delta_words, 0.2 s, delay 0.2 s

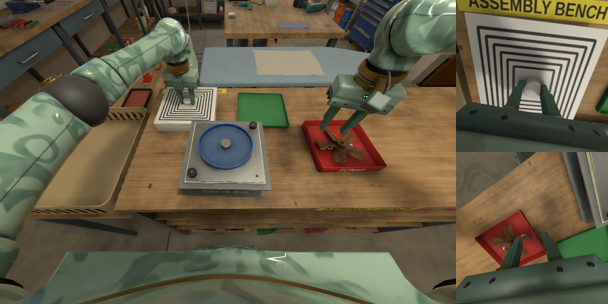R 271 289 267, 0 100 0, -96 0 28, 40. L -158 388 494, -1 100 0, 99 1 -14, 33. Base. Camera 445, 0 84 55, 100 0 0

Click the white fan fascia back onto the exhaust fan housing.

R right 0 L up 17 close 10 B500500500
